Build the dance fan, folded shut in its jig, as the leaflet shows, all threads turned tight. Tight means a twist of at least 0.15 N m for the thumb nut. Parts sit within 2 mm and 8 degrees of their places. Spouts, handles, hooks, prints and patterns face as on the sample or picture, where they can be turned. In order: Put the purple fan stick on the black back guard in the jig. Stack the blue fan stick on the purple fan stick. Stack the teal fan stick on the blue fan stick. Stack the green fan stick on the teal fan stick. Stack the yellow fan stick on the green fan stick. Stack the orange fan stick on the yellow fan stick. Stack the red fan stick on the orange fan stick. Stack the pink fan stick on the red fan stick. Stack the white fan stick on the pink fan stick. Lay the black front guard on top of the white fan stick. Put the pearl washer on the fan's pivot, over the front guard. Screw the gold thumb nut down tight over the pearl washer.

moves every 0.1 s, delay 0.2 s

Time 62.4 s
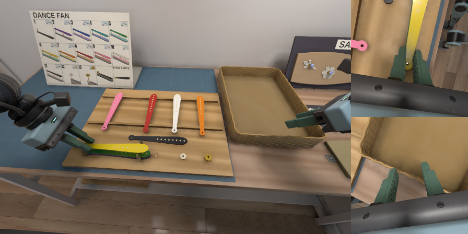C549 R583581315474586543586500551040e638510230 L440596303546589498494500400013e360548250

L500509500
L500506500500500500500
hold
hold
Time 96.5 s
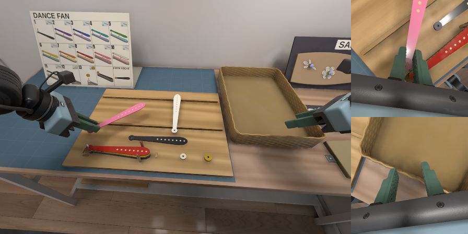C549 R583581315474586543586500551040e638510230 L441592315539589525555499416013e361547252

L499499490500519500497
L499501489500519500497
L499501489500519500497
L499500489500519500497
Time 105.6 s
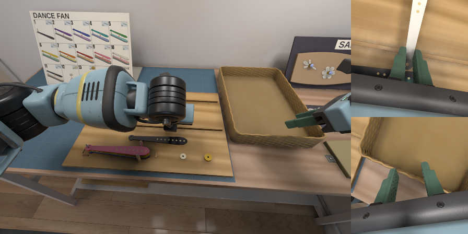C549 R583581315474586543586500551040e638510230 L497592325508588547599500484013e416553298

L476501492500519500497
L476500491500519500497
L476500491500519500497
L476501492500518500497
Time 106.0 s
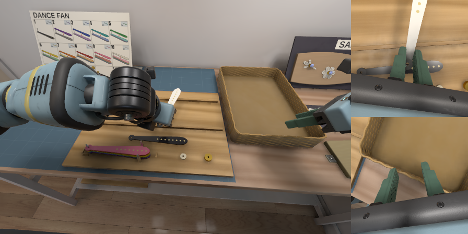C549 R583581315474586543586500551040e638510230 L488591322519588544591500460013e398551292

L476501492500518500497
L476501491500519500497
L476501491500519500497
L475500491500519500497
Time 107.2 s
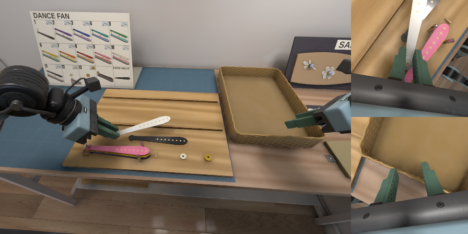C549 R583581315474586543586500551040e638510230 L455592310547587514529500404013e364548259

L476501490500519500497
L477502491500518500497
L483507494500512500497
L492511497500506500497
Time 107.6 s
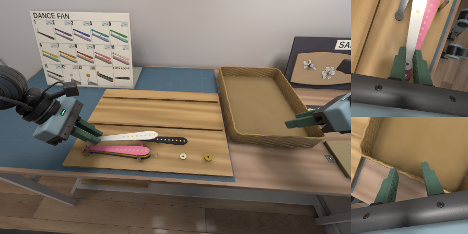C549 R583581315474586543586500551040e638510230 L444592306548587500500500400013e361547252

L497508499500503501497
L499503500500501501497
L500500501500500500497
L500500500500500500497
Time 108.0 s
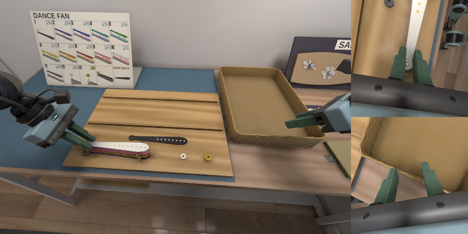C549 R583581315474586543586500551040e638510230 L440596304548588495491500400013e360548251

L500500500500500500497
L500501499500500500497
L500503499500500500497
L500505500500500500497
L500507500500500500497
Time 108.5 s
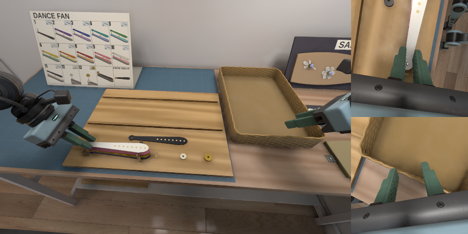C549 R583581315474586543586500551040e638510230 L440596304548588495491500400013e360548251

L500508500500500500497
L500508500500500500497
L500505500500500500497
L500502500500500500497
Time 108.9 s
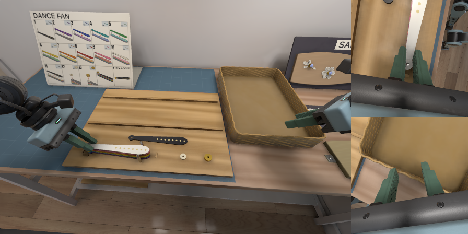C549 R583581315474586543586500551040e638510230 L440599304548588495491500400013e360549251

L500500500500500500497
L500500500500500500497
L500500500500500500511
hold
L500499500
hold
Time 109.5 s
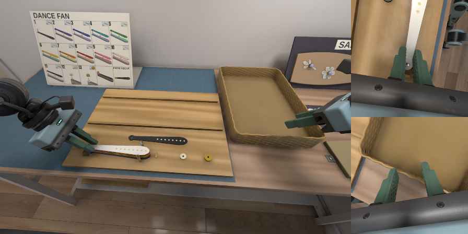C549 R583581315474586543586500551040e638510230 L440600304548588495491500400024e360549251

hold
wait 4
R501500500
R503499500
R505499499500501500500
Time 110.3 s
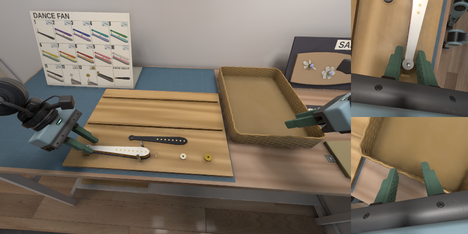C549 R583581315474586543586500551040e638510230 L440599304548588495491500400024e360549251

R506499499500502501500
R508498498501503501500e502502492
R509498498501503501500e503502490
R509498497501503501500e504505489
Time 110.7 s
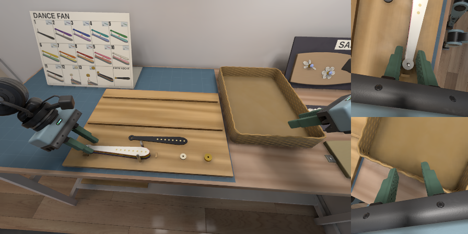C549 R586580315474586544587501549040e639512227 L440599304548588495491500400024e360549251

R511498497501503502500e504507488
R511498497501503503500e505509487
R511499497501503503500e505510487
R510500496501504503500e505512487
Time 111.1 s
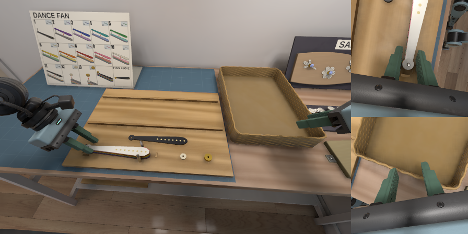C549 R591579314474584547589503545040e642515222 L440599304548588495491500400024e360549251

R508500496501504504500e505514488
R506500496501503504500
R504501497501502505500
R501502497501501505500
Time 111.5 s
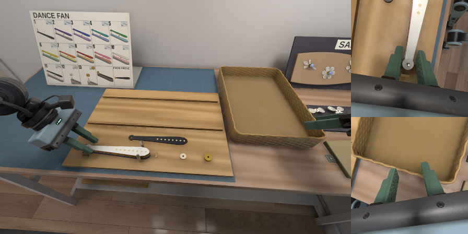C549 R594579312472582550591507540040e644521216 L440599304548588495491500400024e360549251

R499503497501501505500e504521492
R495503498501500506500e504526495
R491503500501499507500e503525499
R487503501501498507500e502523502
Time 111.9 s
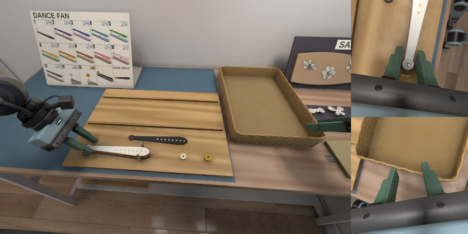C549 R594580311465579551591515539040e646530213 L440599304548588495491500400024e360549251

R484503501501497506500e502525504
R480502502501496506500e501526507 Le499497501
R476501503502495506500e500523511
R473499503502493505500e498521515
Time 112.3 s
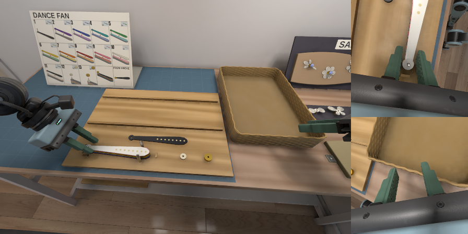C549 R587582311455574551587523543040e647541215 L440599304548588495491500400024e360548251

R469499503501492505500e497522519
R467497503502491504500e496518521
R465496503502490503500e495516524
R465495502502490502500e494510526
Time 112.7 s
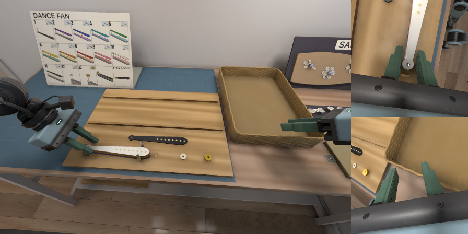C549 R573581313444569547579528554040e645551223 L440599304548588495491500400024e360548251

R464494501502489501500e495507525
R464493499502489500500e493505527
R465493498502489499500e492502528
R466493497503488498500e491499528
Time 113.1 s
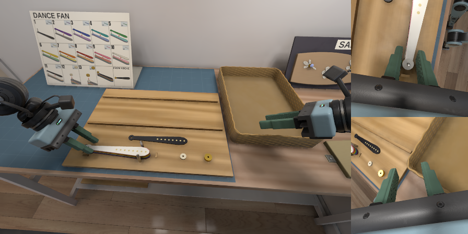C549 R558579313436567539569527567040e642554234 L440599304548588495491500400024e360548251

R467493495503488497500e491494527
R470494494503489496500e490492526
R472495494503489495500e489490526
R475496494503490495500e489488524
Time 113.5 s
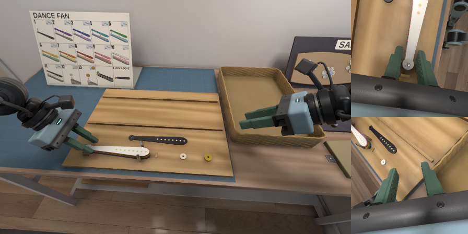C549 R543576311433568530557521579040e638552247 L440599304548588495491500400024e360548251

R477496493503490494500e490486522
R480497493503491493500e489484521
R483498494503492493500e490483518
R486500494502492493500e490484516
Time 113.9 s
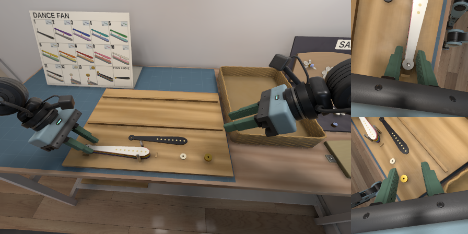C549 R533574308436573523546512588040e633546257 L440599304548588495491500400024e360548251

R488500494502493493500e491485514
R490499495503494494500e490482512
R492500496503495494500e492485510
R494500496502495494500e492486509
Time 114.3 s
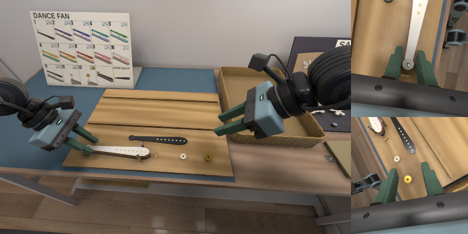C549 R527574306441578520537505593040e629539263 L440599304548588495491500400024e360548251

R496501497502496495500e494487506
R497500498502497495500e495487505
R497501498501498496500
R498501499501498497500
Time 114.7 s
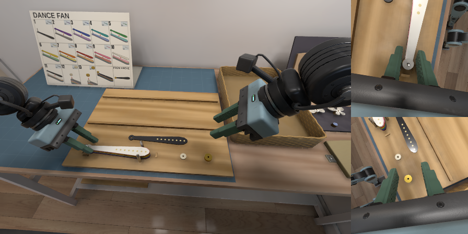C549 R525574305447582519531499595040e626533266 L440599304548588495491500400024e360548251

R499500499e498495502 Le500501500
R500499499500499499500
hold
hold
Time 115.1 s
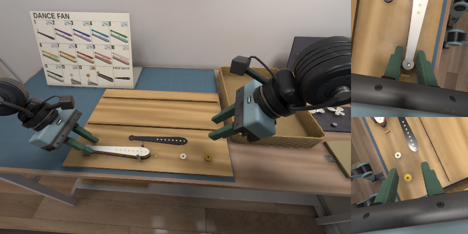C549 R524574304449584518529497596040e625531267 L440600304548588495491500400024e360548251

R497505503500499497503 L500490500500499500500
R494511506499497494500 L500479501500498500500
R491517509497495490500 L498478506500493500500
R489520512496494487500 L497484511500487499500
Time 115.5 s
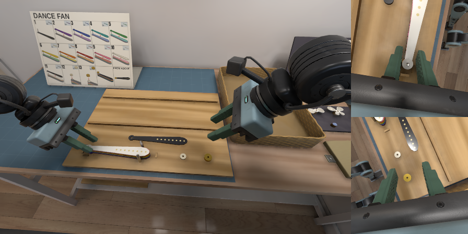C549 R523577306452586517527496596043e622531270 L440595304548588496492500400024e360547251

R487522513497493486500 L496489514500484499500
R488522513497493486500 L495492515501483499500
R489522513497494486500 L495493515500482500500
R489520512497494487500e463497521 L496494515500482500500
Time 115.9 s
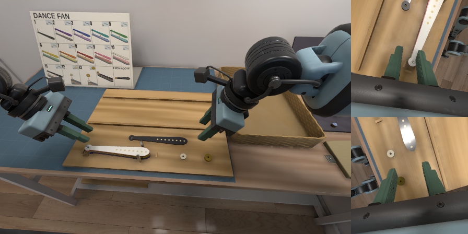C549 R518586311470595507516497599043e607530282 L438590310548587508515500401024e360546249

R491515509497495489500 L496494515500483499500
R494510506498497493500 L495493514500483499500
R497505503500498497500 L495493514501483500500
L495493514501483500500
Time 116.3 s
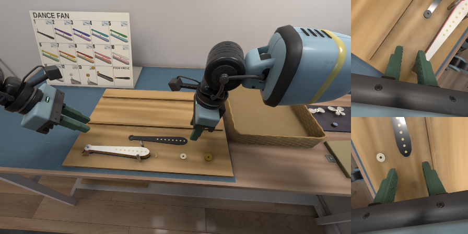C549 R514593315486599501508500600043e594530288 L436586317544587522544500410024e360545249

L495493514500483500500
L494494515500482499500
L494495514500483499500e501496503
L495494513500484500500
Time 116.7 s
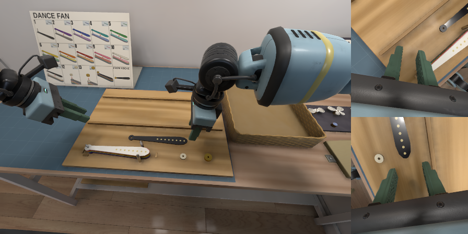C549 R514593315486599502508499600043e594530289 L434584323539587532563500423024e360544250

L497495510500487500500
L498497507500491500500
L498498504
hold
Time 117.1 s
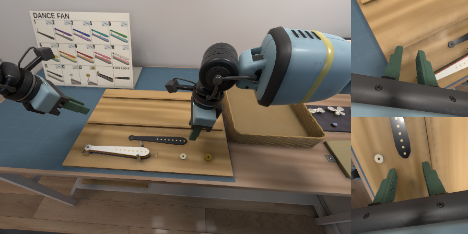C549 R514593315486599502508499600043e594530289 L432582327532587539577500437024e361543252

hold
hold
B500502500
B500507500
B499514500
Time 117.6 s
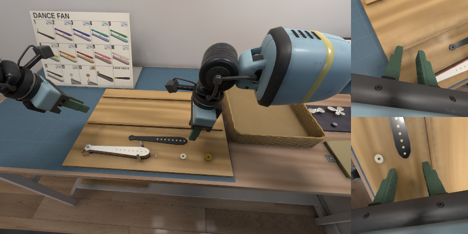C549 R514593315486599502508499600043e594530289 L432581328531587539578500437024e360543252

B499520500
R499500500 B499526500
B499530500
B499532500
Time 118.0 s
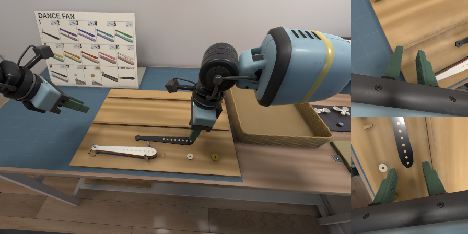C549 R514593315486599502508499600043e594530289 L432581328531587539578500437024e360543252

B499533500
B499532499
B499529499
B499525500
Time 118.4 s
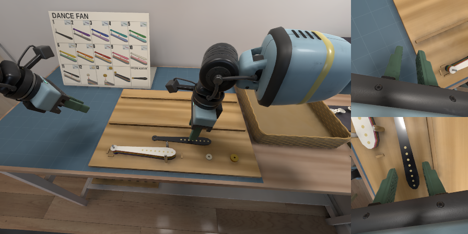C549 R514593315486599502508499600043e594530288 L432581328531587539578500437024e361543252

B499519500
B499513500
R501500500 B499506500
hold
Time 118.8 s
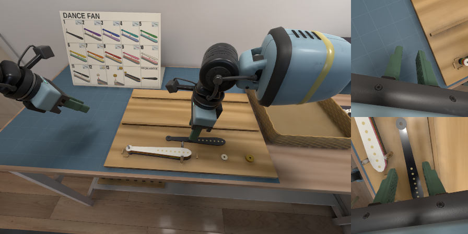C549 R514593315486599502508499600043e594530288 L432582328532587539578500437024e361543252

hold
hold
hold
R491502501500500500495
